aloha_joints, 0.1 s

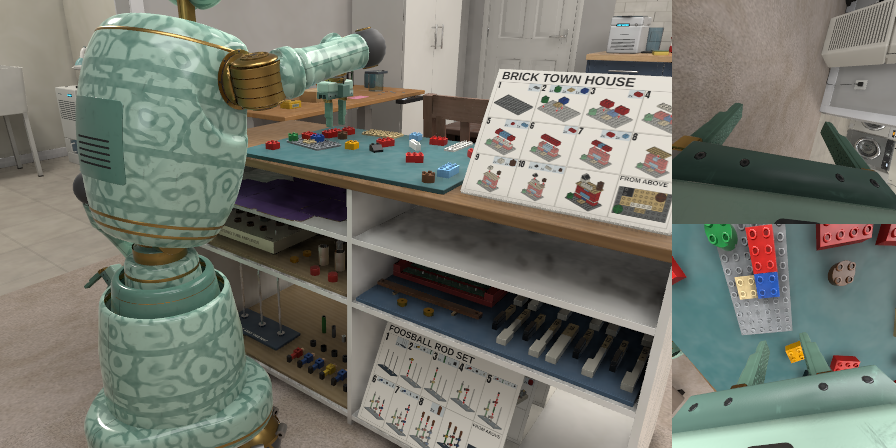R joints 119 17 -100 77 134 -103 7, 606 -73 868, 1 0 -100, 100 -10 1, 43. L joints -15 0 3 63 114 81 17, 18 392 361, -43 63 -64, -4 70 72, 110. Torso joints 162. Base. Camera -659 -1044 1148, 74 57 -36, 61 -79 -1
[-0.254, 0.008, 0.056, 1.094, 1.997, 1.412, 0.302, 1.00, 2.075, 0.290, -1.750, 1.339, 2.341, -1.806, 0.114, 0.39, 0.162, 0.000, 0.000, 0.000]

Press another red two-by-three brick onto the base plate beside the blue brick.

[-0.253, 0.008, 0.056, 1.094, 1.998, 1.412, 0.301, 1.00, 2.066, 0.452, -1.718, 1.447, 2.339, -1.857, -0.039, 0.39, 0.162, 0.000, 0.000, 0.000]
